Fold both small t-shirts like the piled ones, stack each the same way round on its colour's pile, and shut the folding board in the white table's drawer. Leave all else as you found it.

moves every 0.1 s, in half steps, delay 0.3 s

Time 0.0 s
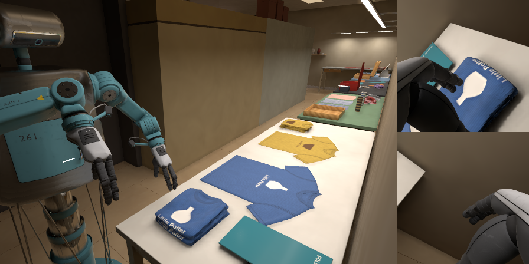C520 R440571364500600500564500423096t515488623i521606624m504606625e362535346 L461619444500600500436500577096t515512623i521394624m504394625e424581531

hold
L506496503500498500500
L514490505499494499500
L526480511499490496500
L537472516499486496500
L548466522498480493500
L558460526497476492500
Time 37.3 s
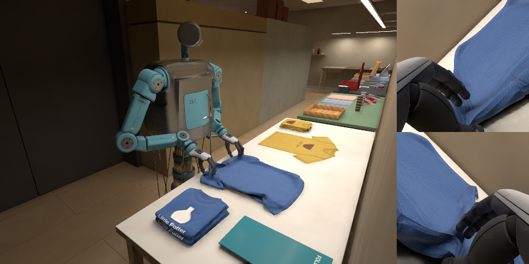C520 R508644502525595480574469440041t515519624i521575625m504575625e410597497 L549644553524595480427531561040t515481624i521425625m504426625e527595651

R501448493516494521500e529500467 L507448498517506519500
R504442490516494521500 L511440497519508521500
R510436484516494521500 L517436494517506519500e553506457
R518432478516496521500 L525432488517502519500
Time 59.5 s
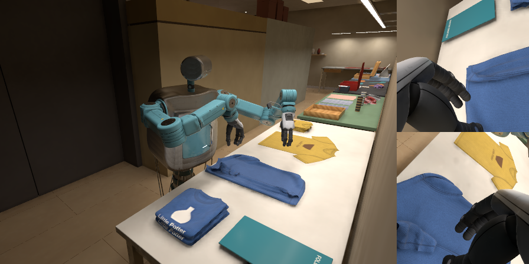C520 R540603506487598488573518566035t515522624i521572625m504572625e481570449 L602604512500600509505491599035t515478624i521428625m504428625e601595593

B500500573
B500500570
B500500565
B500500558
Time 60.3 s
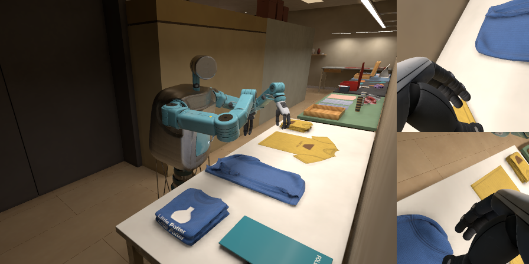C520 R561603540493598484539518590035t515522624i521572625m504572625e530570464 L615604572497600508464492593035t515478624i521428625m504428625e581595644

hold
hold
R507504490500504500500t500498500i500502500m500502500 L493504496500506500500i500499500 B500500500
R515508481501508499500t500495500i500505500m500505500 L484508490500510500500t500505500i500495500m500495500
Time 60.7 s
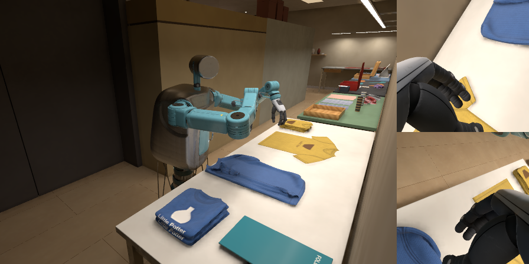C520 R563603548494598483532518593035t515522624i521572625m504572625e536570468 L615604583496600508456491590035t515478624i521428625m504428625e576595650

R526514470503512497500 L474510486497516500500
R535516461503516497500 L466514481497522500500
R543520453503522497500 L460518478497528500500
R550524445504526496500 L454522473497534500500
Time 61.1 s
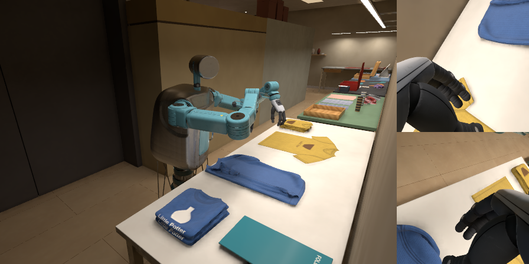C520 R565605545494599484536517592041t515519624i521575625m504575625e534571465 L613605582497600508461492592040t515480624i521426626m504426625e576596650

R551526441504526496500 L451522470497536500500
R553526440504526496500 L450522471497536500500
R551526441504526496500 L451522473499534501500
R551526441504526496500 L451522473497534503500
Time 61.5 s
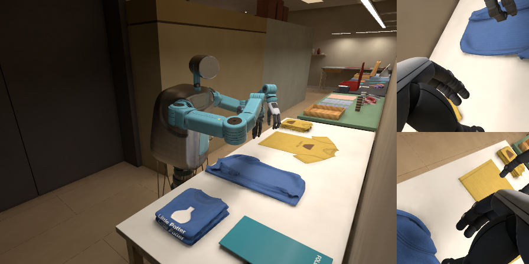C520 R575609534494599488551513585045t515517624i521577625m504577625e529575459 L604609577498600506482494598045t515483624i521423625m504423625e575600649

R551526441504526496500 L450522471496534501500
R551524441504526496500e484508485 L450524471497534500500
R551524441504526496500e487506488 L450522471497534500500
R551524441506526494500 L451522473497534500500
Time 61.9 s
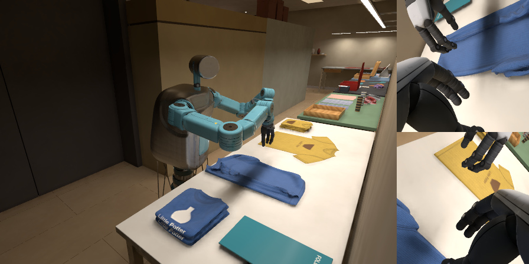C520 R586615522495600492567509574045t515517624i521577625m504577625e525579455 L593614571499600504508496600045t515483624i521423626m504423625e574604646

R551526441506526494500 L451522473497534500500
R551524441503524494500 L451522473499534501500
R546522450501522496500 L457520475497530503500
R537518458503520497500 L464516479497526500500
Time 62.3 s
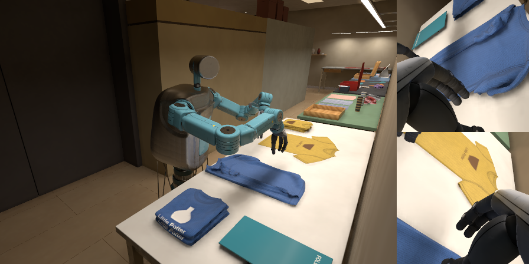C520 R597620509497600497580504560045t515517624i521577625m504577625e523581453 L582618565500600502533498594045t515483624i521423626m504423625e574608641

R528514468503514497500 L474512483497520500500
R521510476501510496500 L481508488499514501500
R511506488 L491506494
R503502497500502500500 L497502500500502500500
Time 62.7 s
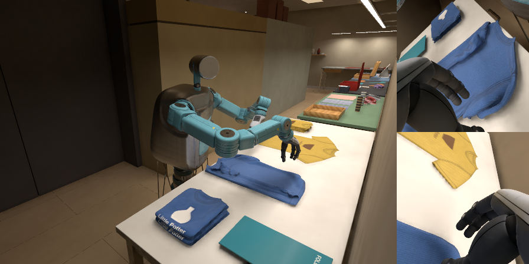C520 R606625499499600500589501546045t515517624i521577625m504577625e523583453 L574622560501600500553499585045t515483624i521423626m504423625e573610636

hold
hold
L493500490t500496500i500503500m500503500
L484502479t500494500i500505500m500505500
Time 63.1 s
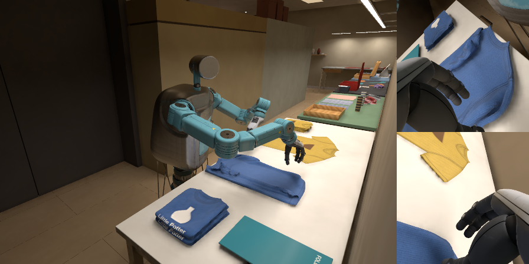C520 R608626496500600500590500543045t515517624i521577625m504577625e523584453 L572623559500600500557500582045t515483624i521423625m504423625e573611635

L474504467t500494500i500505500m500505500
L467504457t500495500i500505500m500505500
L458504446t500494499i500504499m500502499
L452504437t500499500i500502500m500502500
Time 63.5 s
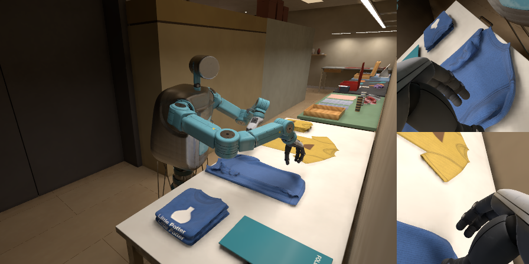C520 R608626496500600500590500543045t515517624i521577625m504577625e523584453 L570624556500600500556500583037t515479624i521427626m504427625e573612632

L448504433t500496499i500504499m500502499
L448506433t501491498i500507499m500504500
L449506434t500501500i500499500m500500501
L449506434m500499501e500486445
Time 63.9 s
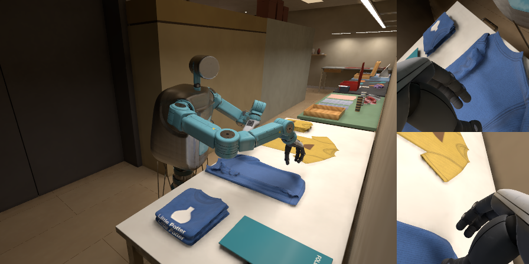C520 R608626496500600500590500543045t515517624i521577625m504577625e523584453 L560625543500600500556500583029t515474624i521431625m504430625e573613620

L449504434e499482446
L451504436e490492441
L455506443
L464506451
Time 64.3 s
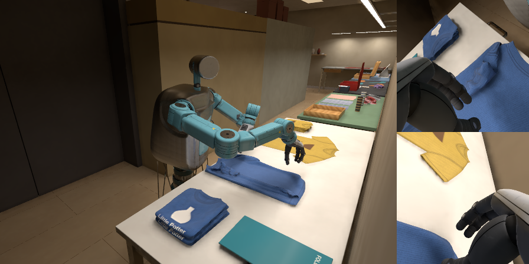C520 R608626496500600500590500543045t515517624i521577625m504577625e523584453 L549626529500600501556499583027t515474624i521432625m504431625e572611607

L472502462
L480502475
L490502487
L496500496
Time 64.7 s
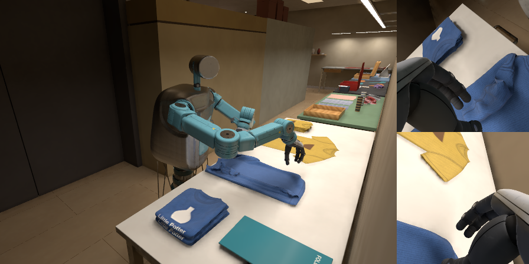C520 R608626496500600500590500543045t515517624i521577625m504577625e523584453 L540627518500600501557500582029t515475624i521431625m504431626e569611597

hold
hold
L497506497
L491514492
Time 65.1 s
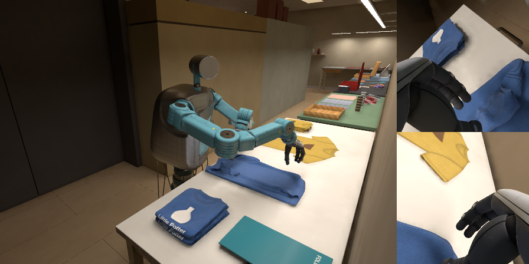C520 R608626496500600500590500544045t515517624i521577625m504577625e523584453 L538627515500600500556500583029t515475624i521431625m504431626e569611595

L486522486
L480528483e496500493
L474536478e506488494
L473542476e510482493
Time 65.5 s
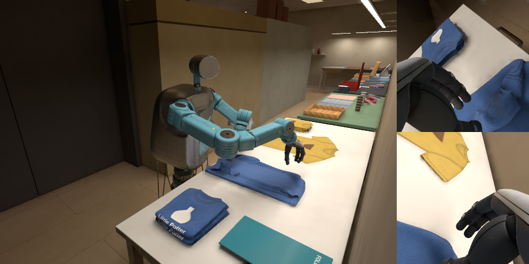C520 R608626496500600500590500543045t515517624i521577625m504577625e523584453 L536631513500600500556500583029t515475624i521431625m504431626e567612594

L478548482e507486496
L487548488e506492500
L494538494e501502504
L499528499
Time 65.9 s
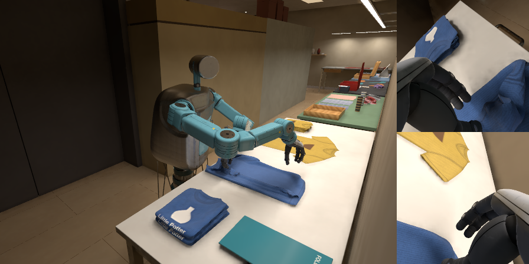C520 R608626496500600500590500543045t515517624i521577625m504577625e523584453 L531639509500600500556500583029t515475624i521431625m504431626e569609593

L500520500
L500512500
L500506500
hold
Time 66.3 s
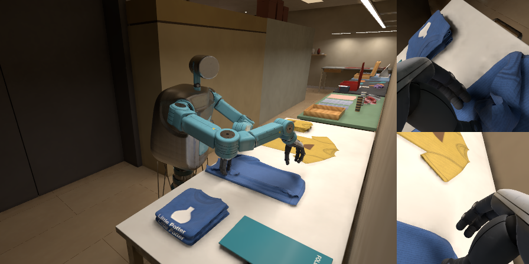C520 R608626496500600500590500544045t515517624i521577625m504577625e523584453 L530645508500600500556500583029t515475624i521431625m504431626e568610593

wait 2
Lt500496501i500504501m500506500
hold
Lt500495500i500505500m500506500
Lt500494500i500507500m500506500
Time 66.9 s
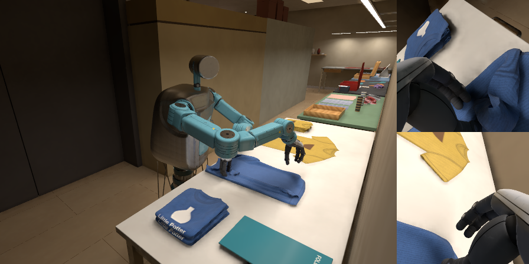C520 R608626496500600500590500543045t515517624i521577625m504577625e523584453 L530646508500600500556500583029t515475624i521431625m504431626e568611593

Li500507500m500506500
Lt500495500i500506500m500506500
Lt500495499i500507499m500506499
Lt500494499i500507499m500506499
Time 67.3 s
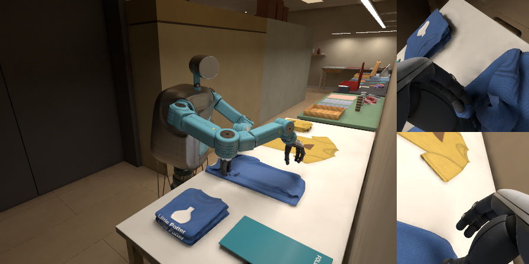C520 R608626496500600500590500543045t515517624i521577625m504577625e523584453 L530646508500600500556500583016t515469625i521437626m504439626e568611593

Lt500495500i500506500m500506500
Lt500496500i500505500
Lt500496500i500505499m500505500
Lt500495500i500506499m500505500
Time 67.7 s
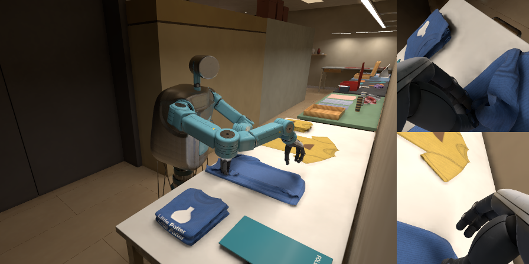C520 R608626496500600500590500543045t515517624i521577625m504577625e523584453 L530646508500600500556500583003t515464624i521446625m504446625e568611593

Lt500494500
Li500504499m500501499
Lt501484495i499510497m501506497
Lt503473488i498518492m501510494
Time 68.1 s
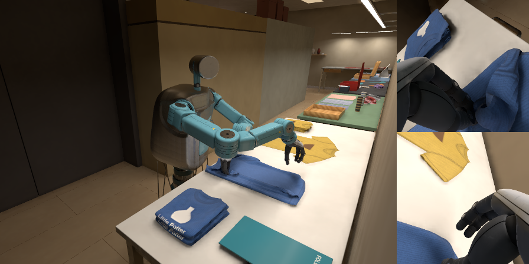C520 R608626496500600500590500543045t515517624i521577625m504577625e523584453 L530646508500600500556500583000t515462625i521449626m504451626e568611593

Lt504465482i497524488m502514493
hold
Lm503511494
hold
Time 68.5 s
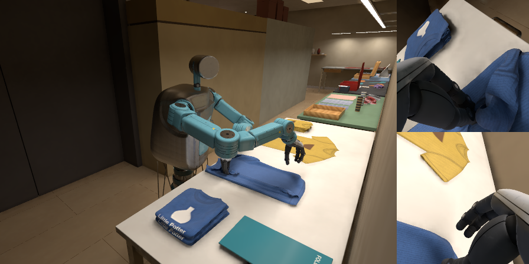C520 R608626496500600500590500543045t515517624i521577625m504577625e523584453 L530646508500600500556500583000t514460625i521450626m503452625e568611593

hold
hold
L501496501m502511493
L503490503499500501500
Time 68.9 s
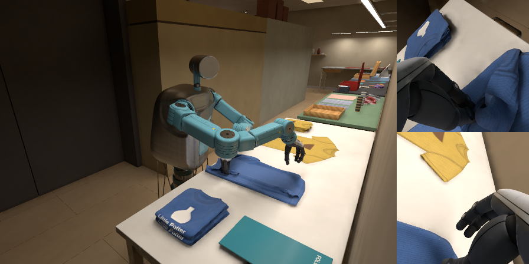C520 R608626496500600500590500544045t515517624i521577625m504577625e523584453 L530646508500600500556500583000t515459625i521450626m503453626e568611593

L506484506497500503500
L506482508496500501500
L509478511494500503500
L510474513493500504500
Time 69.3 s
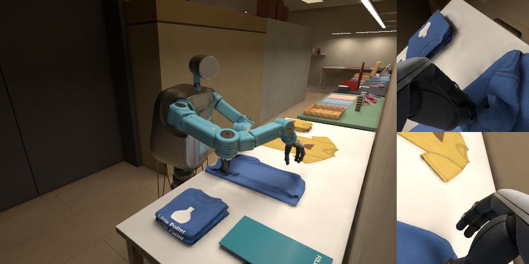C520 R608626496500600500590500544045t515517624i521577625m504577625e523584453 L531644509499600499556501583000t515459625i521450626m503453625e569610594

L514476517493500504500
L514480520492500506500
L514484520492500506500
L513488515494500506500
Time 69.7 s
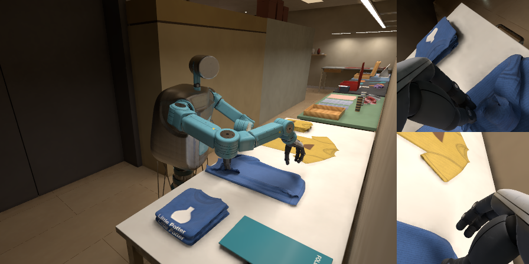C520 R608626496500600500590500544045t515517624i521577625m504577625e523584453 L533639511497600494556507582000t515459625i521450626m503453625e571610599

L509490511496500504500
L506494508497500503500
L504498504
hold
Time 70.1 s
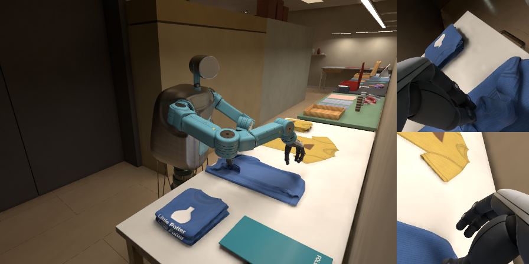C520 R608626496500600500590500543045t515517624i521577625m504577625e523584453 L535636515493599489556513582000t515459625i521450626m503453625e572611605

hold
hold
L503500506497500500500
L507500510494500503500
L512502514492500506500
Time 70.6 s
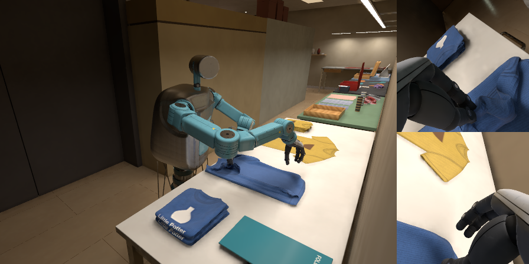C520 R608626496500600500590500543045t515517624i521577625m504577625e523584453 L536636515492599489556514582000t515459625i521450626m503453625e573611605

L514504517490500507500
L520506522487500507500
L523508525485500510500
L523512525485500510500
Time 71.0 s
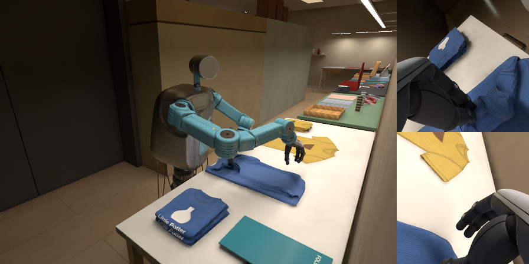C520 R608626496500600500590500544045t515517624i521577625m504577625e523584453 L538636517489598484555519581000t515459625i521450626m503453625e572613611

L523514522485500510500
L522518521485500510500
L522522518486500512500
L517520517489500509500
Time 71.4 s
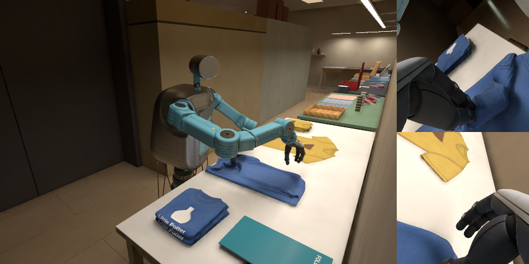C520 R608626496500600500590500544045t515517624i521577625m504577625e523584453 L542638522483595474554532578000t515459625i521450626m503453625e570617622

L514516514490500507500
L512514511492500506500
L510510507494500503500
hold
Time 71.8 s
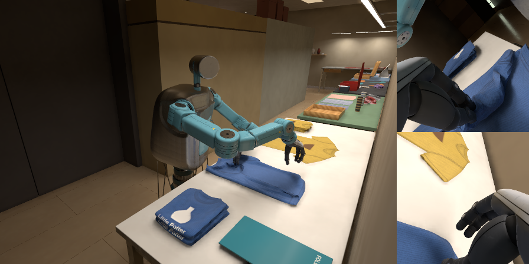C520 R608626496500600500590500544045t515517624i521577625m504577625e523584453 L546642525476590465551543575000t515459625i521450626m503453625e566621629

hold
L500500500500500500500
hold
Lm502510494
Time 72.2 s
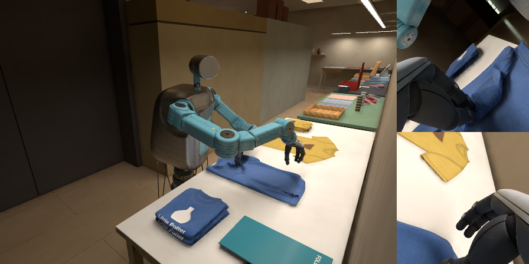C520 R608626496500600500590500543045t515517624i521577625m504577625e523584453 L548643527474588461550547573000t515459625i521450626m503453625e565622631

L499500499501500499500t503480490i499512494m501501497
L496500499506500497500t501505498i500489501m500483500
L496498499507500496500t500523500i500476500m500470502
L497498497507500496500t500527500i499475499m501476500
L497498497507500496500t500522501i499481499m501485500
L497498497507500496500t500509500i500493499
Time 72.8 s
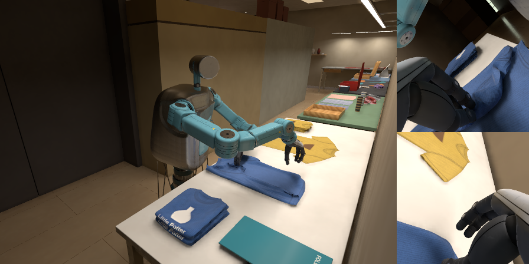C520 R608626496500600500590500543045t515517624i521577625m504577625e523584453 L547643526476590464551543574009t515463623i522440626m503438626e566621630

L497498497507500496500t500502500
L497498497507500496500
L497498497506500494500t500499500
L497498497506500494500
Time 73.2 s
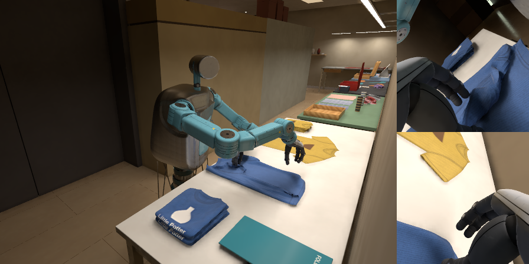C520 R608626496500600500590500544045t515517624i521577625m504577625e523584453 L547643526479593469552538577046t515484624i521423625m504424626e568619628

L496498499506500497500
L497498497507500496500
L497500497507500496500
L497498497506500497500
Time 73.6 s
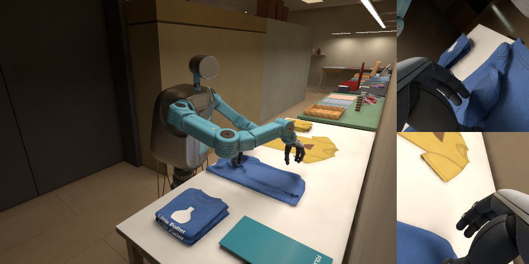C520 R608626496500600500590500544045t515517624i521577625m504577625e523584453 L546643526482595473553533578045t515483624i521423625m504424626e569618626

L499498499504500499500
hold
hold
L501502504
